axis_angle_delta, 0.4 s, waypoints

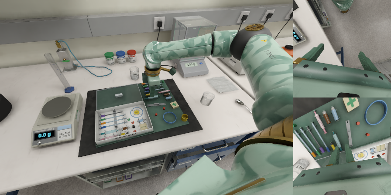R 504 -300 74, 0 1 -100, -91 42 1, 19. L 342 382 237, 0 -1 -100, -57 82 0, 110. Base. Camera 150 -43 506, 57 -37 -73, -54 -84 0

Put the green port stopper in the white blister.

right position: 7.8 -13.5 -1.0; rotation: -0.02 -0.03 1.00 6.5
left position: 0.0 0.0 0.0
base: 0.0 0.0 0.0
